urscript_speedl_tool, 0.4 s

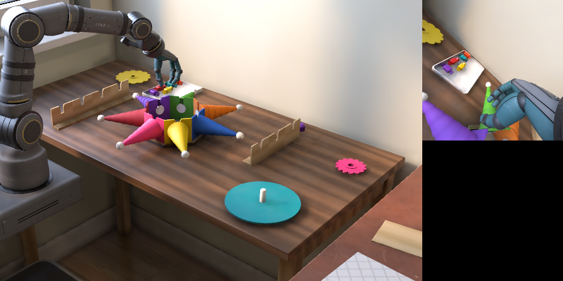R -124 735 1773, -1 100 -5, 75 4 66, 25, tips 12 21 105, 18 59 106, 3 59 105. Base. Camera 844, 0 46 89, 100 -1 0

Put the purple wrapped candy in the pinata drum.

speedl(in_tool([0.214, 0.074, 0.064, -0.04, 0.04, 0.26]), a=5)
rq_move(175)
set_thumb([0.000, 0.000, 0.000])
set_index([0.000, 0.000, 0.000])
set_middle([0.000, 0.000, 0.000])
set_base([0.000, 0.000, 0.000])
